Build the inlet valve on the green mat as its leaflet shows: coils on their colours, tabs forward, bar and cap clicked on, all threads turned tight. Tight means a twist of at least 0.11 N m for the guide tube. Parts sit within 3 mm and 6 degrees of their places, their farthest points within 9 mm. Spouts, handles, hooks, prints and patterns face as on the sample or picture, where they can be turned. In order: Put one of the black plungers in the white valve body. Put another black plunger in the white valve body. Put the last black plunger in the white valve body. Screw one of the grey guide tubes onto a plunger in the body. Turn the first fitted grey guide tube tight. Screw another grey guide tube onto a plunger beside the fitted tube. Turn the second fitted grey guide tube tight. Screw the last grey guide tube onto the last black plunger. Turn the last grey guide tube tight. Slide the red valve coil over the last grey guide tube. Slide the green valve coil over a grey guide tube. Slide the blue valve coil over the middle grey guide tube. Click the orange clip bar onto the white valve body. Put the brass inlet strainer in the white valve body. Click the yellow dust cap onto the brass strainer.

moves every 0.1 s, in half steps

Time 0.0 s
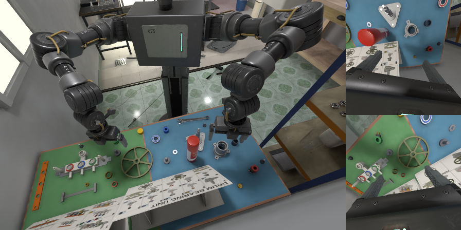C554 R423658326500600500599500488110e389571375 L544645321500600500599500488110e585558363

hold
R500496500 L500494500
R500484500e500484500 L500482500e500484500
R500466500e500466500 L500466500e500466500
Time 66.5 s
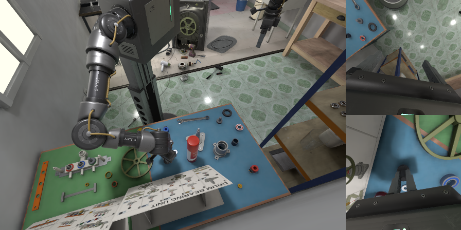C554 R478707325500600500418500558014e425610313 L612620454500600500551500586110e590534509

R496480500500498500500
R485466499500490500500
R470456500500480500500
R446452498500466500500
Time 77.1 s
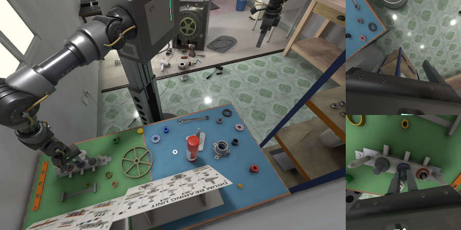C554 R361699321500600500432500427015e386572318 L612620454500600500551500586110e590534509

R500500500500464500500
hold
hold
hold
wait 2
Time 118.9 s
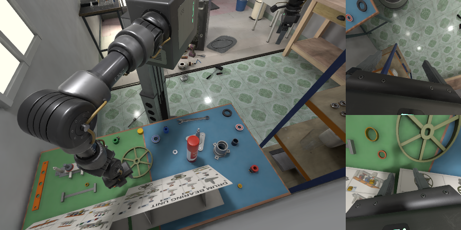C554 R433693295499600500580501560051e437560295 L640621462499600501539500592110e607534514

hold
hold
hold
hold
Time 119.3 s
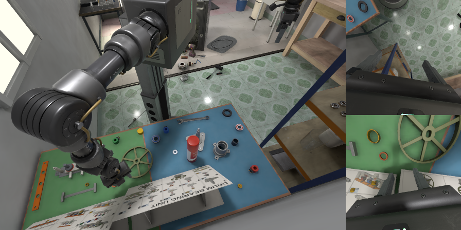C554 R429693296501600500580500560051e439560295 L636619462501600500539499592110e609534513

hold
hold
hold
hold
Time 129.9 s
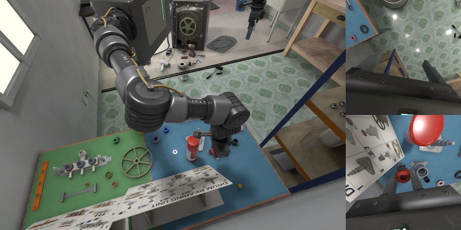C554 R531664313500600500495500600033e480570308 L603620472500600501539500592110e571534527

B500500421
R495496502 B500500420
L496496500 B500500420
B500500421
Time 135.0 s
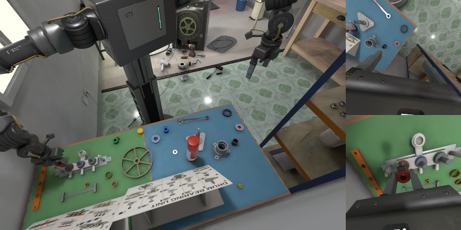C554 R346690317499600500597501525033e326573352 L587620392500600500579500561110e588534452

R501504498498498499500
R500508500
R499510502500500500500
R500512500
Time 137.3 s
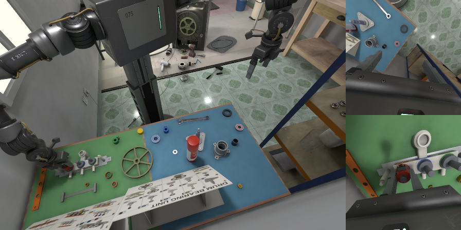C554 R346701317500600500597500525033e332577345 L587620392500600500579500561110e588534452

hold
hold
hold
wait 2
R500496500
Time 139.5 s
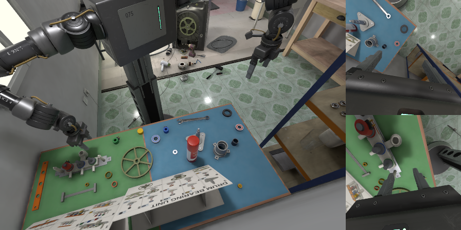C554 R379683341500600500486500599051e331574346 L587620392500600500579500561110e588534452

R561528547500422500500
R561532547500422500500e559540445
R559536546500424500500e565544446
R556538539500430500500
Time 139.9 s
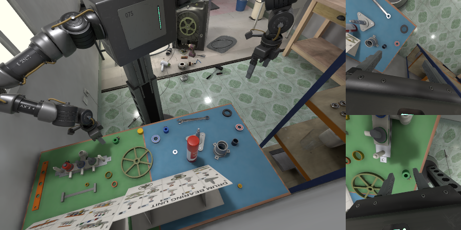C554 R391689350500600499435501576051e342583335 L587620392500600500579500561110e588534452

R547542539502438501500
R537540529500452500500
R525538518501470498500
R513530509501484498500
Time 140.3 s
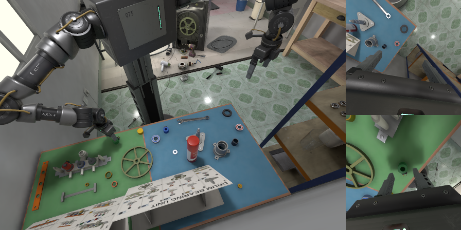C554 R399698357500600500413500549051e353593330 L588620392500600500579500561110e588534451

R504518505500494500500
R500508500
hold
hold
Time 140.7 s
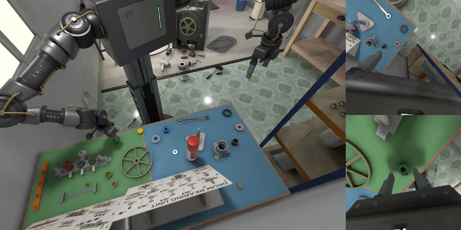C554 R400700357500600500411500546051e355594329 L587620392500600500579500561110e588534452

hold
R500508500
R500520500
R500536500500498500500
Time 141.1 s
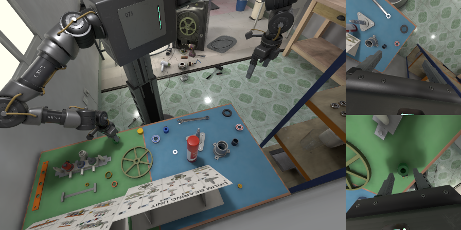C554 R400703357500600500411500546051e355595330 L587620392500600500579500561110e588534452

R500546500
R500540500
R499526497500500500460
R501514498500500500460
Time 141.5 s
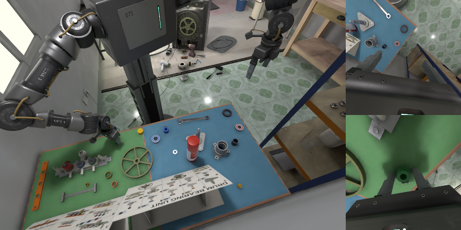C554 R400710357500600500411500545051e357600330 L587620392500600500579500561110e588534452

R500506500500500500460
R499502502500500500460
R500500500500500500466
hold
R500500500
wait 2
R500492500
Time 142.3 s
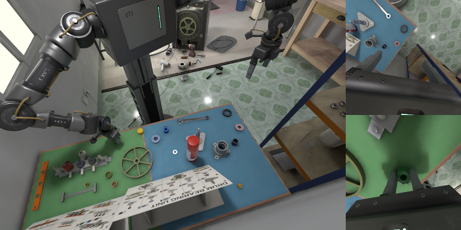C554 R400711357500600500411500545033e357600330 L587620392500600500579500561110e588534451

R498480499
R491464491500494500500e483470498
R484450480500486500500e470454500
R471438462500476500500e451438510
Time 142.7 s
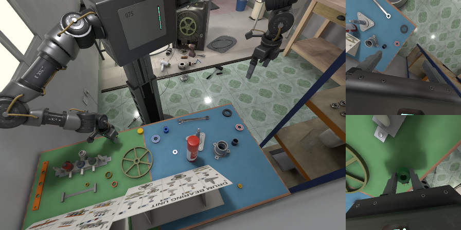C554 R398704355500600500409500541033e354595330 L588620392500600500579500561110e588534452

R460432447500466500500e440430522
R449436434500458500500
R442442426500452500500
R440452425500450500500
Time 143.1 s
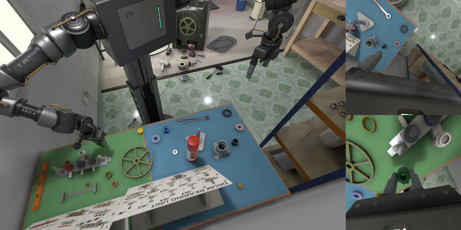C554 R388691342500600500401500514033e341581337 L587620392500600500579500561110e588534452

R441462423500450500500
R447480430500456500500
R457496441500462500500
R471514462499474502500
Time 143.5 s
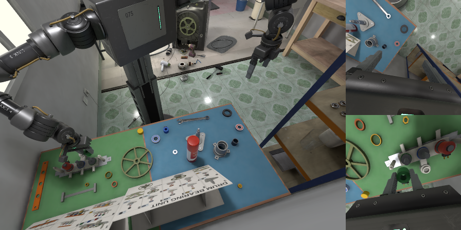C554 R378686328501600501402501482033e334576343 L587620392500600500579500561110e588534452

R485524478497486501500
R495520493
R498510499500498500500
hold
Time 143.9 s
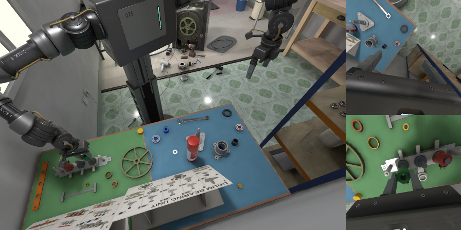C554 R375690325500600500403500476033e335577342 L587620392500600500579500561110e588534452

hold
R500500500
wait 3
R500500500
R501502498
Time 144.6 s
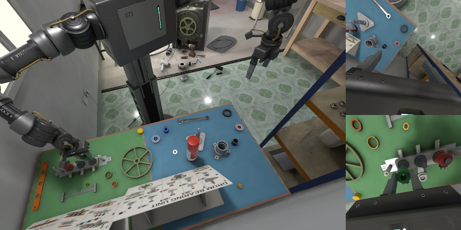C554 R375690325500600500403500475033e335577342 L587620392500600500579500561110e588534452

R503504499
R502508501
R500510500
R500512500
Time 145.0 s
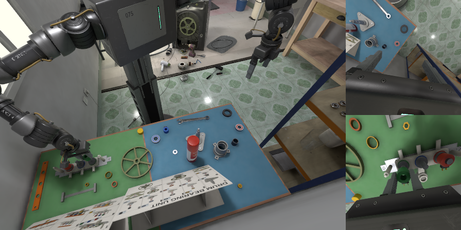C554 R376692325500600500403500476033e336578341 L587620392500600500579500561110e588534452

R500512500
R500512500
R500510500
R500510500
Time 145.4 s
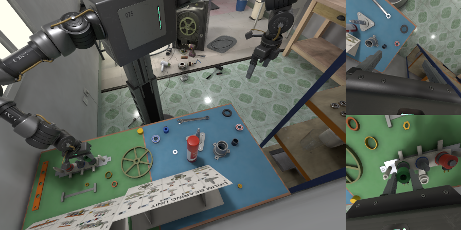C554 R376694325500600500403500475033e337579340 L587620392500600500579500561110e588534452

R499510502
R500510500
R502512501
R502512501
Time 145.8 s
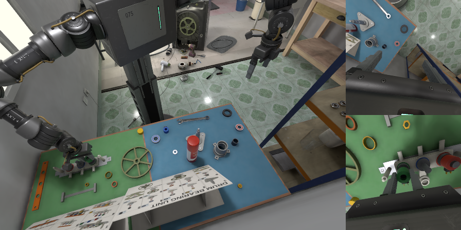C554 R376697325500600500403500476033e338580339 L587620392500600500579500561110e588534452

R500510500
R500510500
R500510500
R500512500
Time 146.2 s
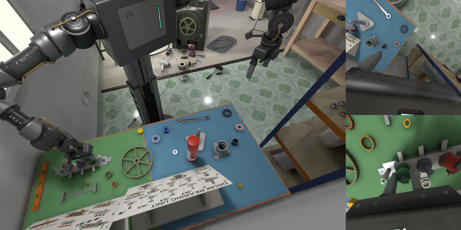C554 R376699325500600500403500476033e339581338 L587620392500600500579500561110e588534452

R499510502
hold
hold
R500500500
hold
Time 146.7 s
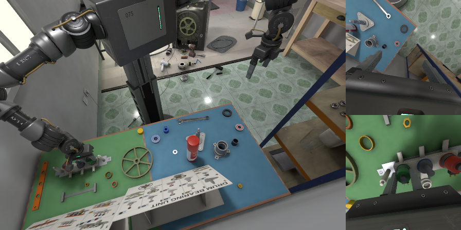C554 R376700325500600500403500475033e339582338 L588620392500600500579500561110e588534452

hold
hold
R500500500500500500510
R500500500500500500508
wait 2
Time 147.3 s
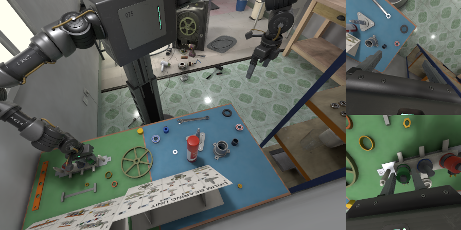C554 R376700325500600500403500475041e339582338 L587620392500600500579500561110e588534452

R500498500
R499490502
R499478502
R500460500
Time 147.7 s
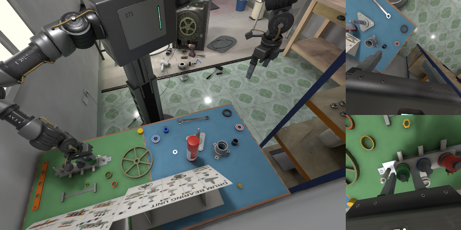C554 R375698325500600500403500475041e338581339 L587620392500600500579500561110e588534452

R502444501500500500510
R505436503
R514440508
R540456519
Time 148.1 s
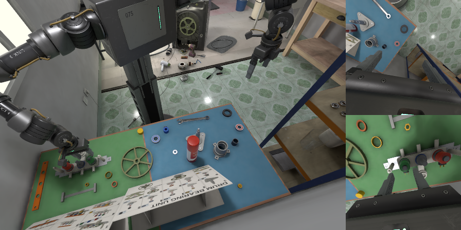C554 R378685326500600500403500476051e334576343 L587620392500600500579500561110e588534451

R567472532
R591484542500502500500
R605492550
R614498554e592536431
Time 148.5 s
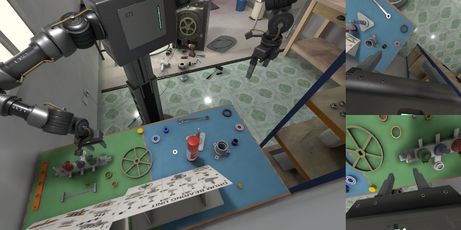C554 R397682335500600500403500476051e342580335 L587620392500600500579500561110e588534452

R617502556
R617504556500502500500
R616510558
R616512558
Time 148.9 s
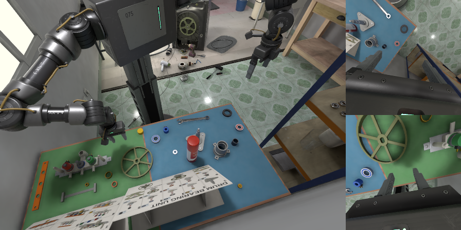C554 R421684347500600500403500477051e368589321 L587620392500600500579500561110e588534452

R616514558e671534460
R616514555500502500500e678518473
R617518556e681512488
R615520557500502500500e673508504
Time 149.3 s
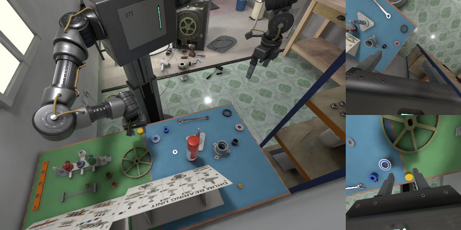C554 R445687358500600500402500478051e404595315 L588620392500600500579500561110e588534451

R613522556e659514522
R611526555e638524535
R604532551500502500500e615532544
R588534543e588532543
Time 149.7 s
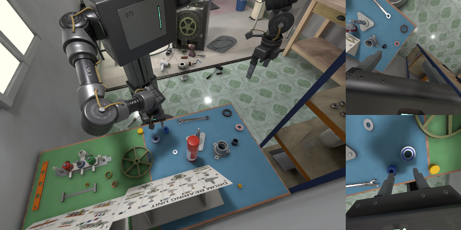C554 R468693369500600499402500479051e434599322 L588620392500600500579500561110e588534451

R570534535e564530537
R545532522501500498500e538526527
R525528513
R509518505
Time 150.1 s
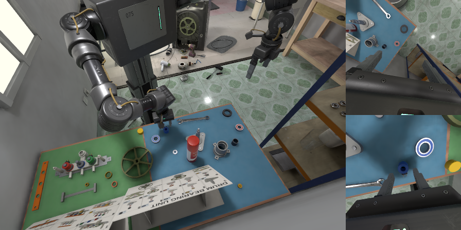C554 R476699373500600500402500479051e444605328 L588620392500600500579500561110e588534452

R502508501
R499502497
hold
hold
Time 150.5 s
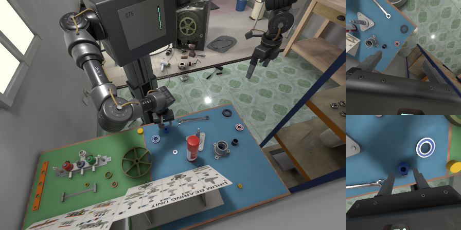C554 R476700373500600500402500479051e444605328 L588620392500600500579500561110e588534452

R500510500500502500500
R500520500
R498536499500502500500
R499546497500504500500
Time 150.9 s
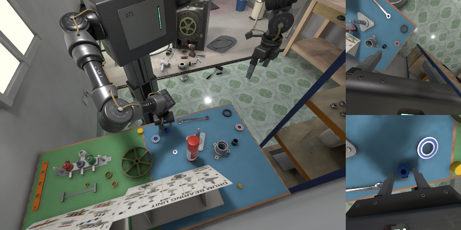C554 R476706373500600500402500481051e443608329 L588620392500600500579500561110e588534452

R498542499
R500528500500502500460
R502514501500500500460
R500506500500500500460
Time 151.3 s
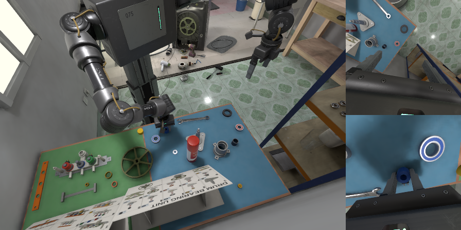C554 R477711373500600500402500482033e442612331 L588620392500600500579500561110e588534452

R499502502500500500466
hold
hold
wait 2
R498494499
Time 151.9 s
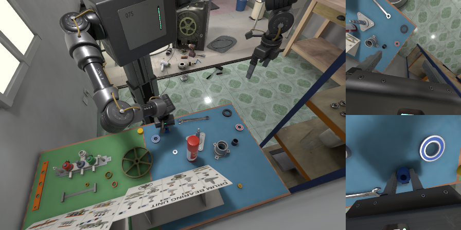C554 R477711373500600500402500482033e442613331 L588620392500600500579500561110e588534452

R495484497
R478470490
R456462481
R430456469
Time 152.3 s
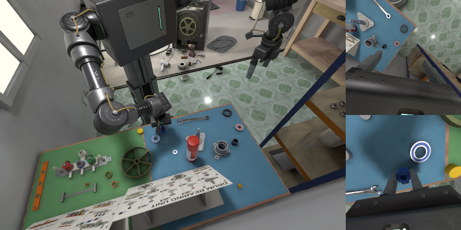C554 R471704370500600500402500482033e438609328 L588620392500600500579500561110e588534452

R408458460500498500500e415460452
R392462451e392456451
R383464446500498500500e373456457
R381468447500498500500
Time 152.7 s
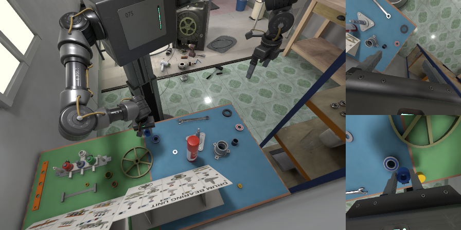C554 R448696360501600500402501481033e416601318 L587620392500600500579500561110e588534452

R381470447
R379472446502498501500
R379474446502496501500
R377478445
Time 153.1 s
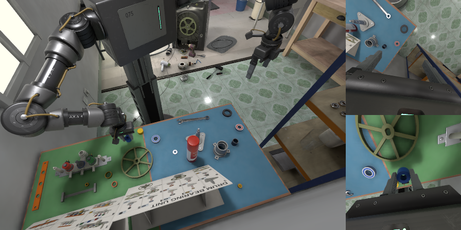C554 R423691349500600500402500479033e383592317 L588620392500600500579500561110e588534452

R379480446e343448543
R377480445497498501500e352446556
R380482445
R377484445500498500500
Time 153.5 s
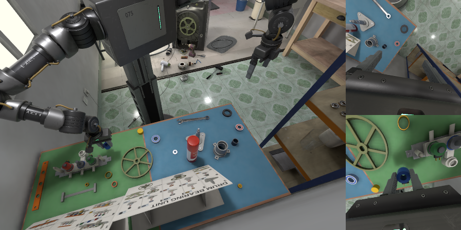C554 R398687337500600500403500478033e351582328 L587620392500600500579500561110e588534452

R377488445500498500500
R379490446
R382496445499498502500
R394502452
